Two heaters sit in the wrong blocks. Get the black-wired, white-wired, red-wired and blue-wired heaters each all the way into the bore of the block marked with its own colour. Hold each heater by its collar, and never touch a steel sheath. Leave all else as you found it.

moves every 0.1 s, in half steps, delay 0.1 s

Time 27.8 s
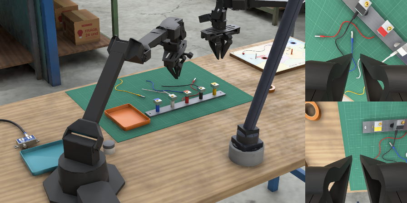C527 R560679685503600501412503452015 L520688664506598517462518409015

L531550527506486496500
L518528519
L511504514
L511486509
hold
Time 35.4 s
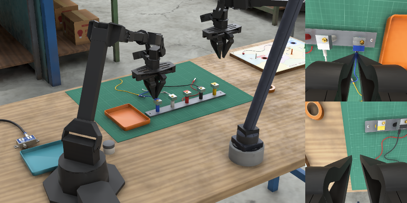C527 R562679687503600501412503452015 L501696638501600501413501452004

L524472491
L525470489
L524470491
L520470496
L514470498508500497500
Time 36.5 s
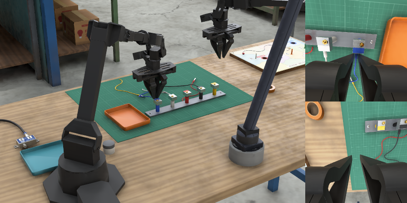C527 R562679687503600501412503452015 L501696637501600502413502451012

hold
hold
hold
hold
hold
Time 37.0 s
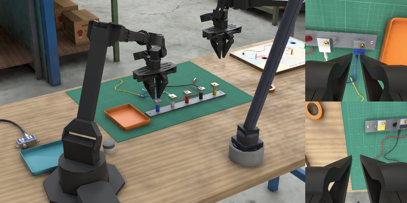C527 R562679687503600501412503452015 L501696637501600502413502451015

hold
hold
hold
hold
hold
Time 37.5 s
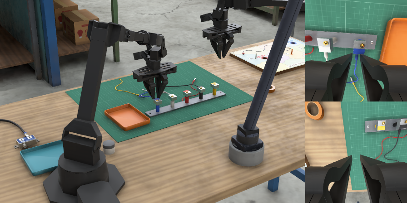C527 R562679687503600501412503452015 L501696637501600502413502451015

R492476503504490506500 L510450507509502495500
R483484503503478503500 L505428513
R474484504503458503500 L490398517
R463484503502442505500 L469374525
R457482503502422505500 L444368532
R450480504502406505500 L423378535
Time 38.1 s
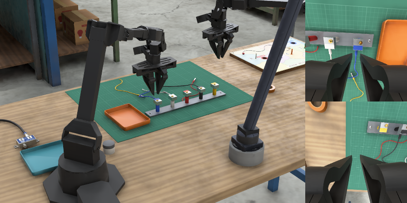C527 R560679688503600502423503437015 L501689637501600501412502452015

R446480504502392505500 L424402536
R442480502504382506500 L438426531
R440478501504376506500 L463444523
R438478501504372506500
R438480501505372504500
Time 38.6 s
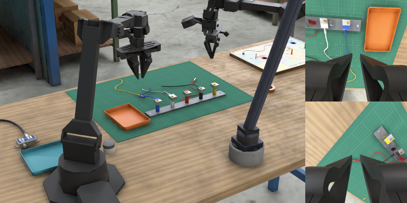C527 R552679689501600502486503401015 L488678642502600501413502451015

R440488501505374504500
R444504503506382505500
R447522505506390505500
R454546504505404504500
R461564500503418503500
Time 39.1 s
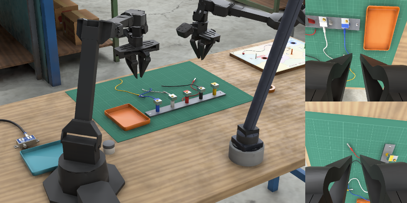C527 R542682690499600503567503426015 L487678642502600501413502451015

R467570496503438503500
R471562496502456505500
R478542495504474506500
R485522493
R489502495
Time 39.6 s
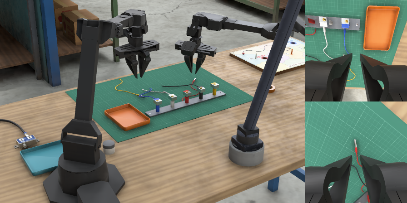C527 R537696691497600503591504458015 L487678642502600501413502451015

hold
hold
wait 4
R495490496503496503500 L500462509
R499500497504494502500
R498508499504492500500
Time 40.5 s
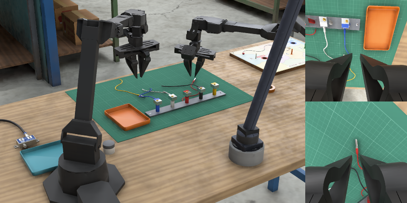C527 R536700691497600503592504461015 L487678642502600501413502451015

R496506500
R494506499504494502500
R493510497
R494504495
hold
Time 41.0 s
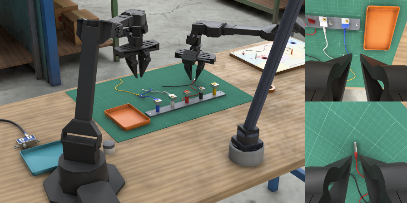C527 R537704691498600505593504464015 L487678642502600501413502451015

hold
R494488495
hold
R494486495501498503485
R493488497
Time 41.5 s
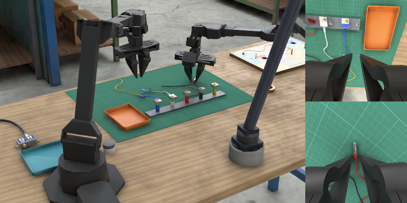C527 R537706691498600505593503464015 L487678642502600501413502451015

R493490497
hold
hold
R487448499506498511500
R483406499508498517500
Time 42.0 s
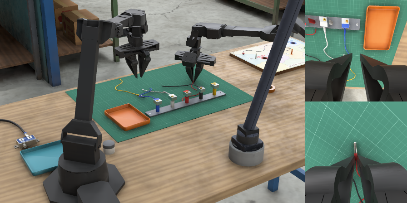C527 R537706691498600505593503464004 L487678642502600501413502451015

R485366495509500519500
R487332494511500520500
R489322491508508521500
R487326490505518522500
R481344483502536525500
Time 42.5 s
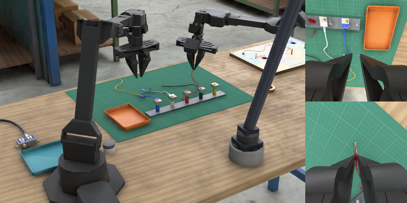C527 R537690691493600507592509462004 L487678642502600501413502451015

R477370474497554527500
R470414464489574528500
R463448457481588527500
R455462453474602528500
R451466449469612525500
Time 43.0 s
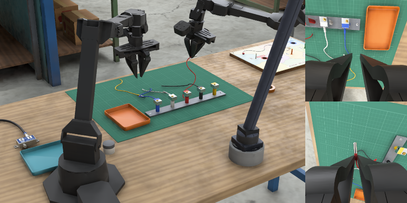C527 R533679686485599505563514423004 L487678642502600501413502451015

R450470446463620523500
R451472443460624519500
R452464441458622520500
R455450440456620520500
R460460438457610518500
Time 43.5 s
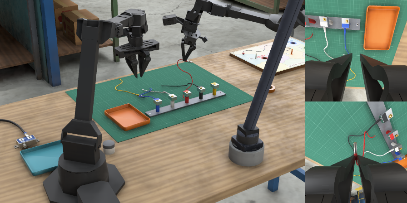C527 R525678677475597497480492402004 L487678642502600501413503451015

R468484435457602511500
R476520436462588502500
R482550437465574495500
R491560443473552492500
R496560450479534493500
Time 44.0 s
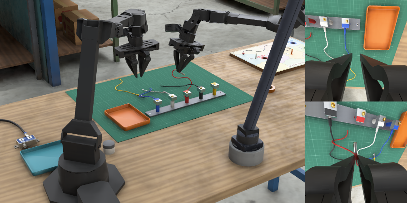C527 R521684667471595490427471438004 L487677642502600501413503451015

R498538460488518497500
R501508470
R500486476499502502500
R500472480
R497462483
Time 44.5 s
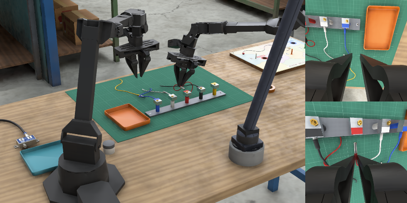C527 R522696661475596485417471453004 L487677642502600501413503451015

R496458485
R493452490503500508500
R491450491
hold
hold
hold
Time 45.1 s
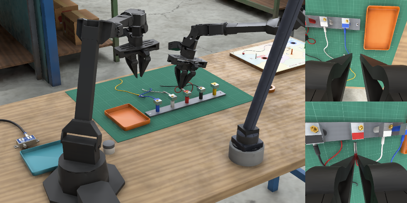C527 R523697659477596484416472454004 L487677642502600502413503451015

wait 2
R491452491
R492452490
R493452486
R494452484
R490452478502498510500
R486452472500498509500
R486452472
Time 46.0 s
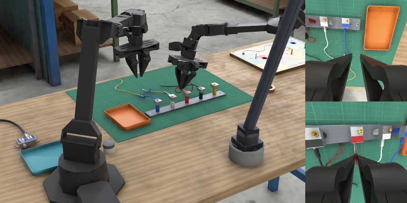C527 R523697658477596485416472453004 L487677642502600502413503451015

R489454471499496506500
hold
hold
hold
hold
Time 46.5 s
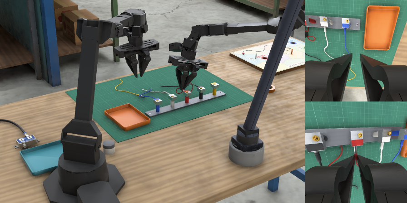C527 R524697656478596484416473454004 L487677642502600502413503451015

R487454475
R490456469502494510500
R494456464
R497456463
R496456465
R494456469502496510500
hold
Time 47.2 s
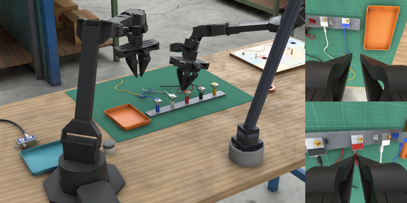C527 R525697655478596484416473453004 L487677642502600502413503451015

hold
R488456479500496509500
R488456479
R490456474
R490456469
R492456465498496510500
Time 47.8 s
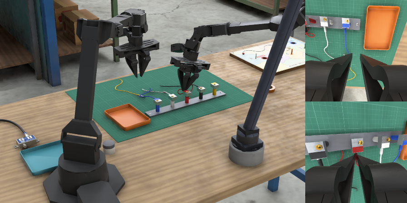C527 R526697654478596484416473453004 L487677642502600502413503451015

R491456467500498511500
R491456476
R492456483500498509500
R491456485500498509500
hold
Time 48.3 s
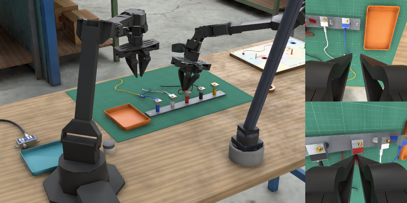C527 R526697654476596484416472453004 L487677642502600502413503451015

hold
R491456485500498509511
hold
hold
hold
hold
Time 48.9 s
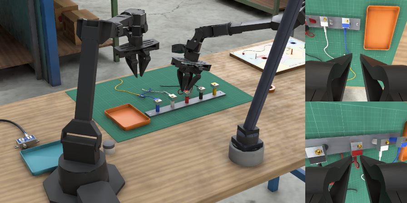C527 R526697653476596484416472453015 L487677642502600502413503451015

hold
hold
hold
hold
hold
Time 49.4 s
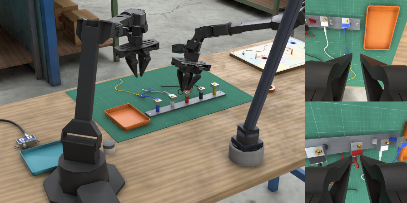C527 R526697653476596484416471453015 L487677642502600502413503451015

hold
hold
hold
hold
R487466499505500502500
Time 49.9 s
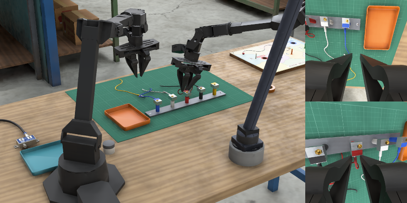C527 R526697653476596484416471453015 L487677642502600502413503451015

R488474503511500496500
R484476506513500491500
R484484506514500489500
R486482502
R488480501
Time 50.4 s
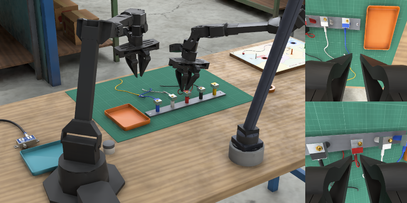C527 R526697654484598489414480453015 L487677642502600502413503451015

hold
hold
R488478497
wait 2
R487472499503500508485
R485466500
R485464500
